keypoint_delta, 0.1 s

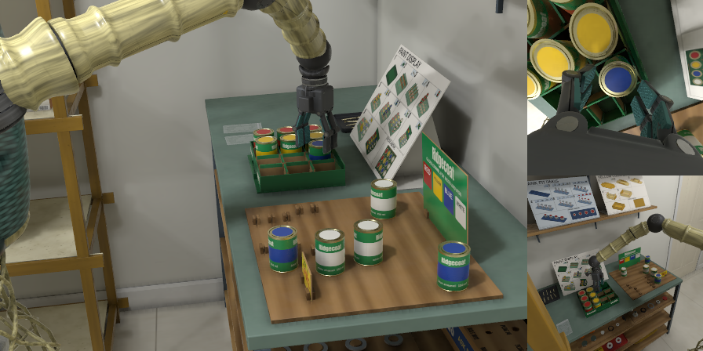R 102 634 1786, 0 100 0, 78 0 -62, 71. Base. Camera 1574, -2 37 93, 100 5 0

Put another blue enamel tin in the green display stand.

R496472479500500501496500496 B500500500
